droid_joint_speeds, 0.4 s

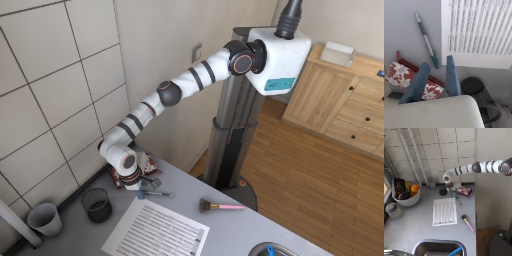R joints 3 67 39 -98 80 -123, 303 -543 967, 5 18 -98, 96 -29 0, 44. Torso joints 930. Camera 735 -518 1700, -69 22 -69, 23 97 7

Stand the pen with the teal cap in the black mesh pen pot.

[0.08, -0.05, -0.12, -0.04, 0.01, -0.04, 0.54, 0.000]
